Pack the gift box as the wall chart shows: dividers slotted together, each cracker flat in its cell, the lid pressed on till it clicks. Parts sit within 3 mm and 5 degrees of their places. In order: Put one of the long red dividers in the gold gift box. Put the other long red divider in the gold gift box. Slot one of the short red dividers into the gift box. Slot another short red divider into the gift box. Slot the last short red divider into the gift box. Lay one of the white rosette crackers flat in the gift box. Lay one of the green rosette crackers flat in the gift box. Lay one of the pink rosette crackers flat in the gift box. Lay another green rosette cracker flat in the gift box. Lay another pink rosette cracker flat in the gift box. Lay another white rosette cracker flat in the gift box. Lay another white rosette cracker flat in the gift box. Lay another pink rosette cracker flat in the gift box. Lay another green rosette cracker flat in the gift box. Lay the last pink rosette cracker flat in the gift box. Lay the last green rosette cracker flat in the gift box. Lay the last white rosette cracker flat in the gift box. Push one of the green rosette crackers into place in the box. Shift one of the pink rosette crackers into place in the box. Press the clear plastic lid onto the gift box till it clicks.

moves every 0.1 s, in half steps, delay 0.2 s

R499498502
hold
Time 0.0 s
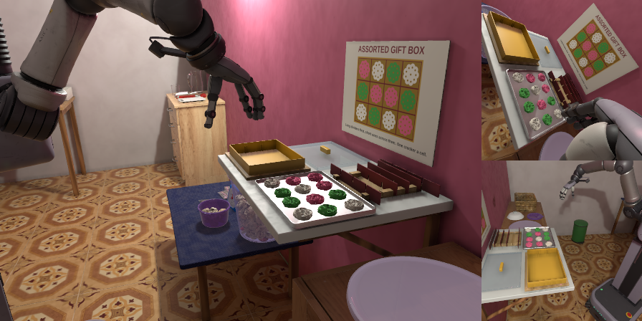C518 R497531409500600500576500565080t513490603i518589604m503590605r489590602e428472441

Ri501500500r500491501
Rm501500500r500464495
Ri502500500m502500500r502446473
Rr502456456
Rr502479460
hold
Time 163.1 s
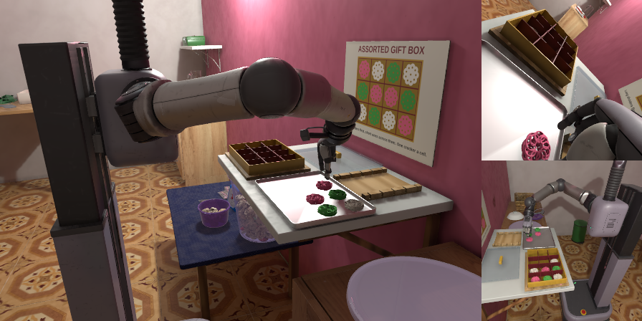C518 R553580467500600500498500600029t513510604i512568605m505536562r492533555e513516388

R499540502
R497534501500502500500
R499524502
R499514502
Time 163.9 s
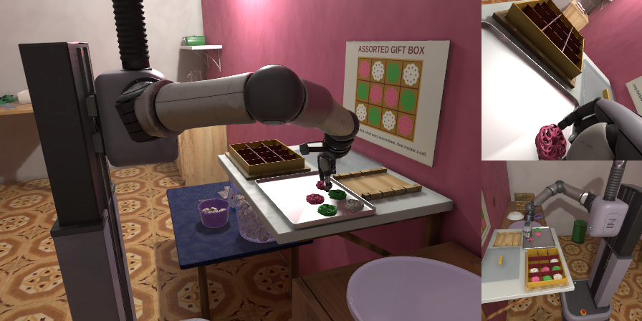C518 R553589467500600500500500600029t513510604i512568605m505536562r492533555e514518389

hold
Rt500505500i500495500
Rt500502500i501498500
Rt500504500i501496500m500500499r500501498
Rm500500498r500500498
Rt500505499i500495499m500500497r500500497e500514496
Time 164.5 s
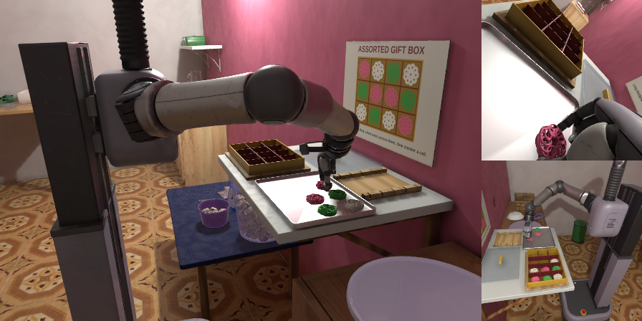C518 R553588467500600500500500600025t513513605i513565605m505536562r492533555e514518389

Ri500495499r500500498
Rm500500498e498528490
R497492501r500501499
R497480501
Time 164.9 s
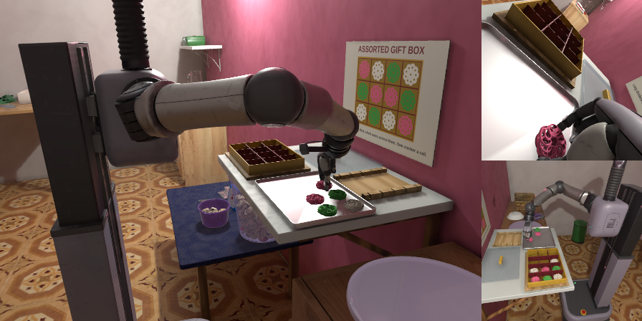C518 R553588468500600500500500600024t513513604i513564605m505536559r492534552e514520389

R499462502500502500500
R499444502500508500500
R491436513500514500500
R472438538500518500500
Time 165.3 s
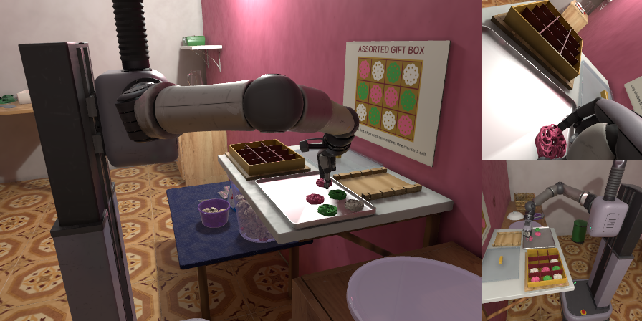C518 R553586468500600500500500600024t513513604i513564605m505536558r492535551e514521387

R454454566500522500500
R440472591500524500500
R432488602500526500500e516436566
R427496607500526500500e516428586
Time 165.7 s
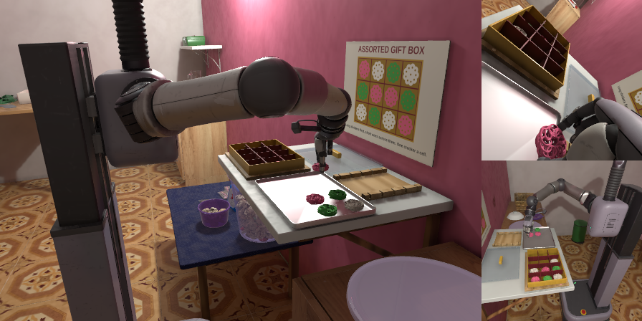C518 R549576474500600500512500599024t513513604i513564605m505536558r492535551e513511390

R425498608500526500500e509420603
R425500608500526500500e501416621
R425500608500526500500e493424628
R428502605502526501500e490444624
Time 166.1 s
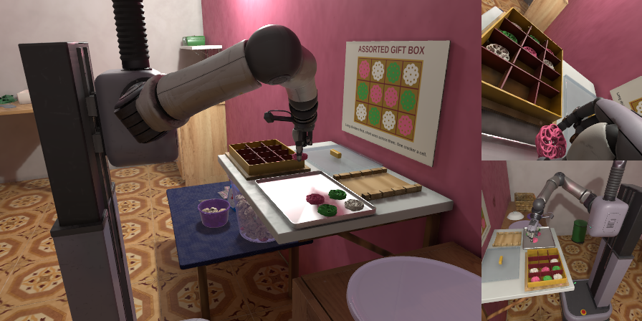C518 R537575492500600499526501597024t513513604i513564605m505536558r492535551e515498406

R434506597502524501500e494470611
R442510585502522501500
R452512570502518501500
R463512553502514501500
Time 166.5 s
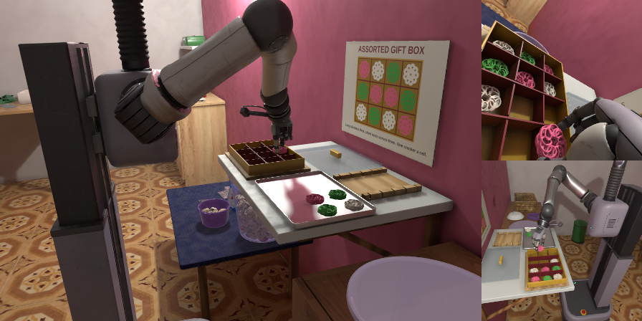C518 R527575507500600499538501592024t513513604i513564605m505536558r492535551e514492422

R474510539500510500500
R485506522500506500500
hold
hold
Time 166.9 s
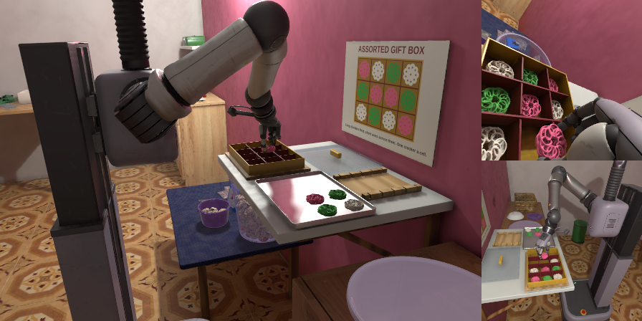C518 R519578518500600499547501588024t513513604i513564605m505536558r492535551e514493435

hold
hold
hold
R498510499501500498500
R498520499
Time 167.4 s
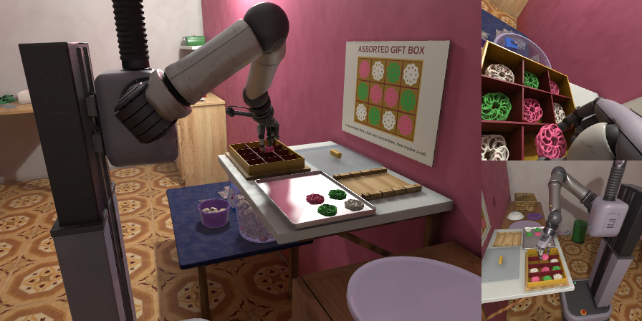C518 R519578518500600500547501588024t513513604i513564605m505536558r492535551e514493435

R498528499
R498530499
R500526500
R500520500t501504500i500497500m500500499
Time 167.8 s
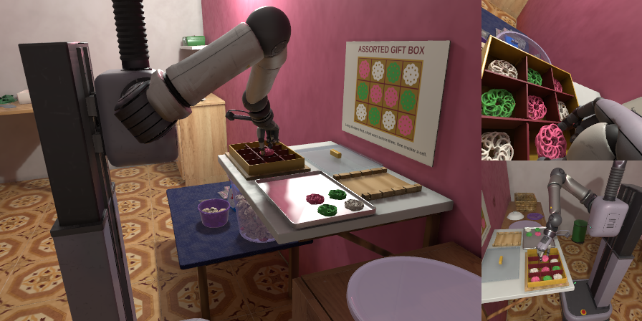C518 R519581518500600500547500588024t513513604i513564605m505536558r492535551e515495435

Rt500501500i500499500m500500499
Rt500499500i500501500m500500501
Rt500498500i500502500m500500501
R497498501
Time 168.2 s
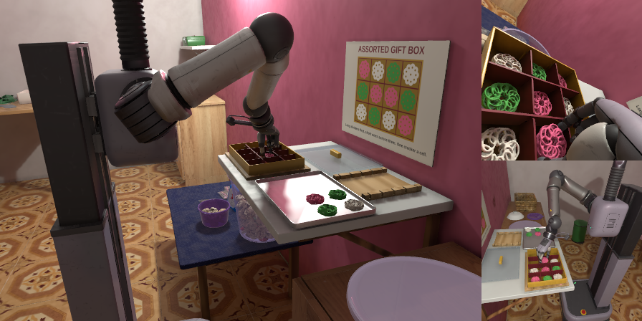C518 R519584518500600500547500588025t513513604i512565605m505536557r492535551e517497436

hold
hold
R499492502
R499484502t500499500i500501500
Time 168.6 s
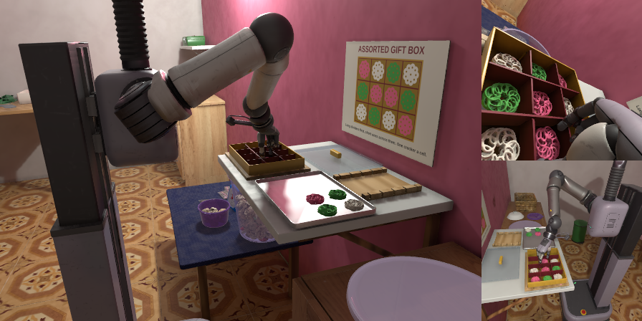C518 R519584518500600500547500588027t513511604i512567605m505536558r492535551e517497436

R497474501m500500501r500500501
R499468497m500500502r500499502
R509462482i500501500m500500503r500499503
R520460463
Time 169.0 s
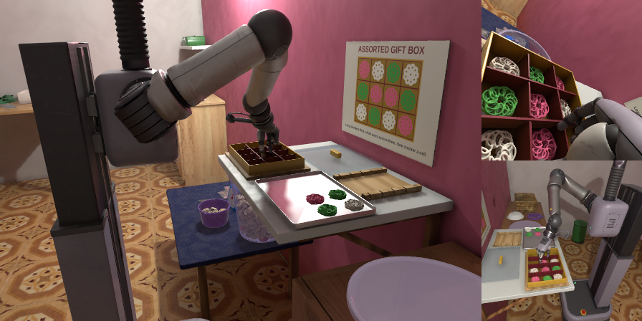C518 R519582518501600500547500588028t513511604i512567605m505536559r492535552e516496436

R537470434m500500502r500500502
R551482409
R563494391
R567498382
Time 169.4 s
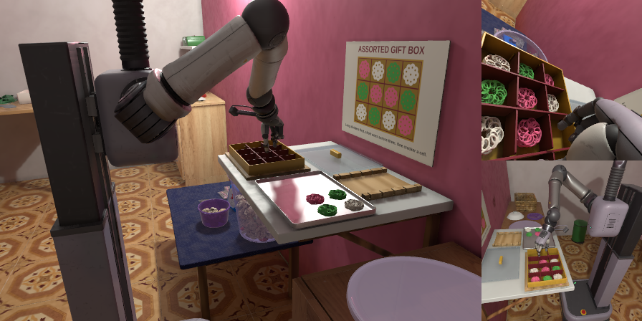C518 R523576511501600500547500588029t513511604i512568605m505536562r492534555e514491429

R569500378e480502392
R569500378
R569500378
R571500379
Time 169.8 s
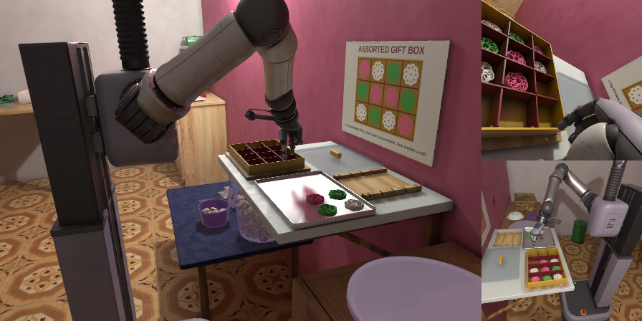C518 R536576489500600500547499588029t513511604i512568605m505536562r492534555e510490407

R568500380500500500500e476560386
R566504383e474572389
R559512393e477572411
R551520409e480560437
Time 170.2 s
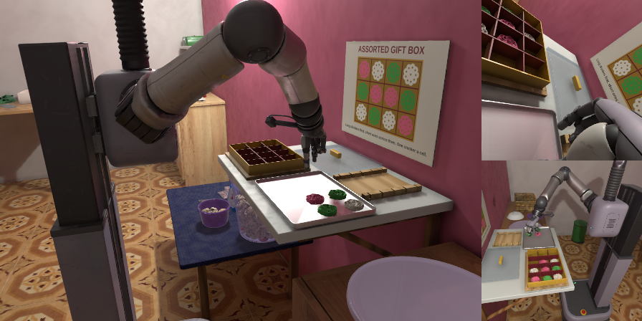C518 R548576468500600501548499588029t513511604i512568605m505536562r492534555e506499388

R540522433e488546461
R529520450e491534473
R517512470
hold
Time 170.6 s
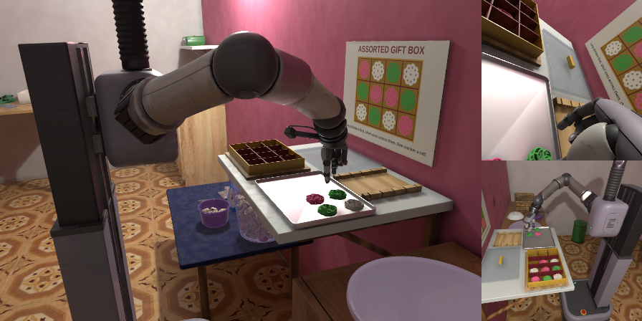C518 R555579456500600501547499588029t513511604i512568605m505536562r492534555e504506380

hold
R499500502
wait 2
R500508500500510500500
R502516501500520500500
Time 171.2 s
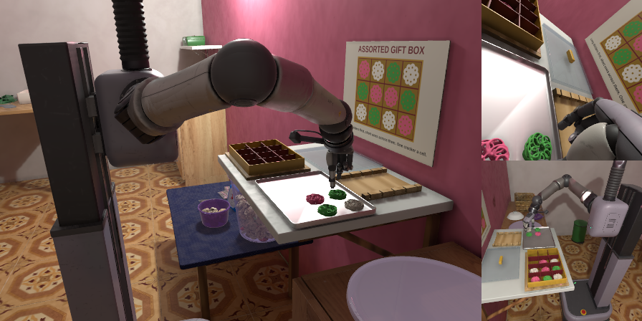C518 R557580453500600501548499588029t513511604i512568605m505536562r492534555e503509379

R504522500500528500500
R504524500498530499500
R503528499497522501500
R502530501
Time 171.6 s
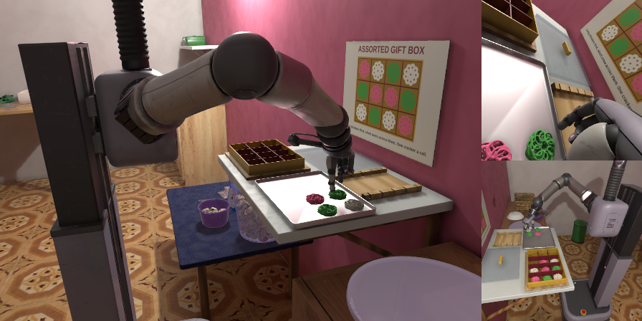C518 R558584452500600500559500581029t513511604i512568605m505536562r492534555e504505382

R499526502
R499518502
hold
R499502502
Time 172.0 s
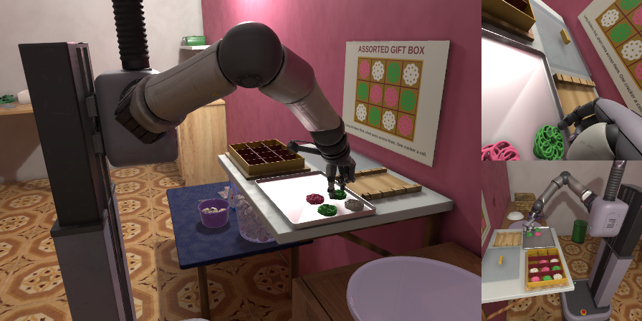C518 R558588452500600499563501578029t513511604i512568605m505536562r492534555e506503385

hold
Rt500504500i500496500
Rt500505500i500495500
Rt500505500i500495500
Rt500501500i501499500
Rt500504500i501496500m500500499r500500499
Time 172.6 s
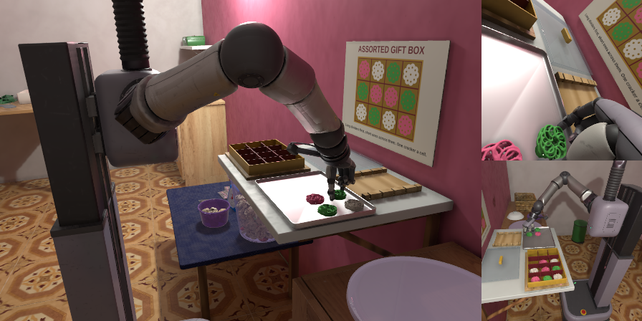C518 R558589452500600499563501578025t513513604i512565605m505536562r492534555e506503385

Rm500500498r500500498
R499496502i500495499m500500497
R499486502t500505499i500495499r500500498
R499470502m500500498r500500498e488502483
